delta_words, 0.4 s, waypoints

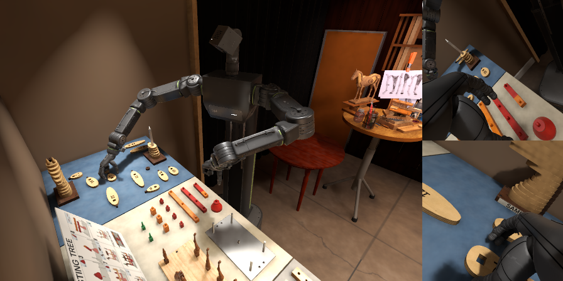R -563 759 934, 16 97 -18, -76 0 -65, 56, tips 13 5 104, 20 73 106, 5 74 105, -8 34 55, -18 33 50. L 4 587 696, 1 100 0, 50 0 -86, 55, tips 13 -5 104, 20 -73 105, 5 -73 105, -8 -34 55, -18 -33 50. Base. Camera 789, -1 51 86, 100 2 0

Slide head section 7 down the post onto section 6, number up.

R left 2 down 12 away 1 tipnear 1 tipleft 1 close 7t500506500i500495500m500495500r500500499l500500499 L right 0 tipaway 0 open 1t500500500i500501500m500501500r500500500l500500500 B500500500
